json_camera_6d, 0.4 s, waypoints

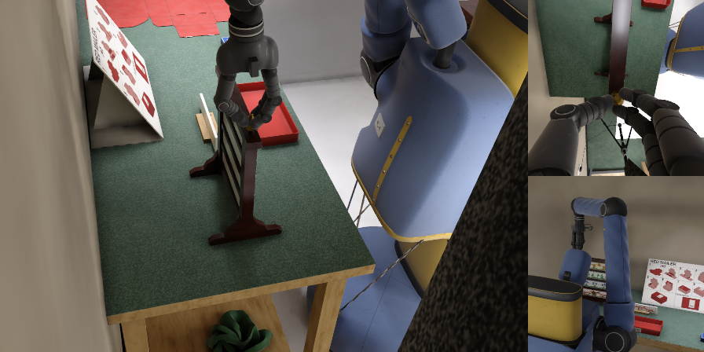R -26 -114 1113, 2 72 69, 96 -21 19, 1, tips 0 -14 176, 15 14 178, -15 5 177. Base. Camera 1010, 6 -74 -67
{"arm": {"position": [-0.026, -0.114, 1.113], "rotation": [-0.280, -0.659, 0.699, 0.960, -0.208, 0.188], "gripper": 0.001, "thumb": [0.000, -0.014, 0.176], "index": [0.015, 0.014, 0.178], "middle": [-0.015, 0.005, 0.177]}, "base": [0.000, 0.000, 0.000]}

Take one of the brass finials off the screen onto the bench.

{"arm": {"position": [-0.026, -0.117, 1.109], "rotation": [-0.277, -0.657, 0.701, 0.961, -0.211, 0.181], "gripper": 0.000, "thumb": [0.000, -0.005, 0.172], "index": [0.015, 0.003, 0.174], "middle": [-0.015, 0.003, 0.176]}, "base": [0.000, 0.000, 0.000]}
